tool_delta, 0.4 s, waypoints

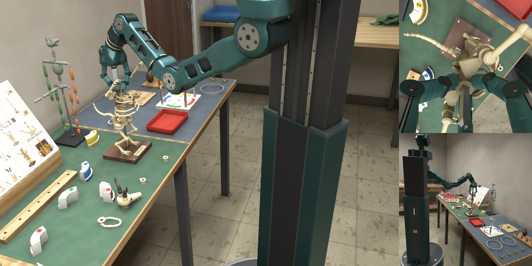R -315 538 1277, 0 100 0, 94 0 -34, 18, tips 0 -18 152, 14 8 152, -15 9 152. Base. Camera 1592, -2 50 87, 100 4 0

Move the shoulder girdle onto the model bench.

R500499476500500500485t500515493i481489488m518490489 B500500500
